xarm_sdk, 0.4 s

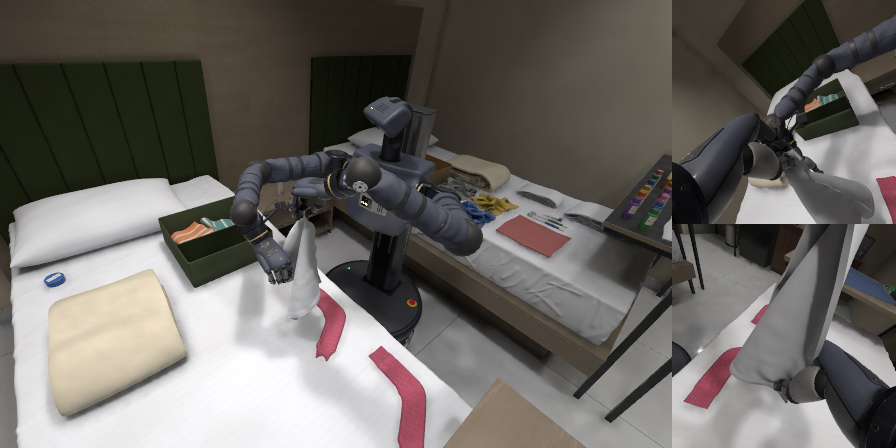R 568 -18 778, -25 6 -97, 22 98 0, 0, tips 15 38 125, 22 50 126, 2 48 126, -12 47 122, -28 49 109. L 539 23 1002, 3 -28 -96, -12 95 -28, 0, tips 17 -39 125, 22 -53 126, 4 -49 125, -13 -47 121, -28 -49 109. Base. Camera 1055 478 1437, -68 -47 -56, -60 79 7
right.set_servo_cartesian([567.9, -18.4, 778.2, 179.8, -15.0, 167.5])
right.set_gripper_position(0)
right.move_thumb(15.1, 38.3, 125.0)
right.move_index(22.1, 50.3, 125.7)
right.move_middle(2.3, 48.1, 125.7)
right.move_ring(-12.4, 46.7, 121.8)
right.move_little(-27.9, 49.1, 109.5)
left.set_servo_cartesian([539.2, 22.5, 1002.5, -163.7, -0.1, -172.6])
left.set_gripper_position(0)
left.move_thumb(17.0, -38.6, 124.7)
left.move_index(21.8, -53.0, 126.5)
left.move_middle(4.4, -48.8, 125.0)
left.move_ring(-12.8, -47.1, 121.5)
left.move_little(-27.6, -48.7, 109.1)
base.move(0.0, 0.0, 0.0)

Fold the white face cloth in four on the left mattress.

right.set_servo_cartesian([567.8, -18.5, 778.1, 179.8, -15.0, 167.5])
right.move_thumb(21.2, 82.3, 100.0)
right.move_index(17.6, 25.2, 112.9)
right.move_middle(5.6, 35.9, 118.4)
right.move_ring(-12.4, 46.6, 121.8)
right.move_little(-27.5, 49.7, 109.4)
left.set_servo_cartesian([539.1, 22.5, 1002.7, -163.8, 0.0, -172.6])
left.move_thumb(21.1, -80.1, 100.4)
left.move_index(18.0, -24.3, 112.2)
left.move_middle(5.0, -37.8, 118.4)
left.move_ring(-12.5, -47.3, 121.8)
left.move_little(-27.7, -49.4, 108.8)
base.move(0.1, 0.0, 0.0)
